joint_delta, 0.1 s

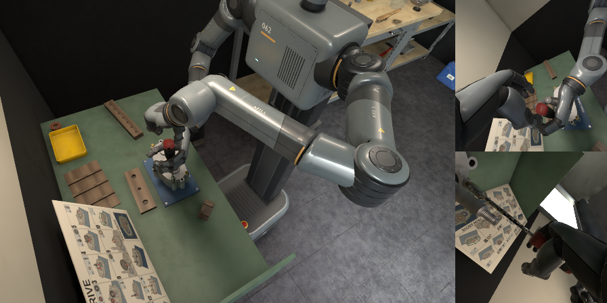R joints 4 36 -48 107 -81 -23 18, 535 -39 1103, 99 -16 0, 16 99 -3, 34, tips 16 21 123, 26 72 125, 6 72 124, -15 72 121. L joints 80 59 -71 121 92 -51 2, 488 -29 1215, 0 0 -100, -23 97 0, 50, tips 17 -14 123, 27 -80 124, 6 -80 124, -13 -40 67. Torso joints 842. Base. Camera 698 393 1807, -42 -39 -82, -77 62 10

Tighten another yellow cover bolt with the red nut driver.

R498502505509501501506500t500500500i500500500m500500500r500500500 L500500500500500500500501t500500500i500500500m500500500r500500500 B500500500
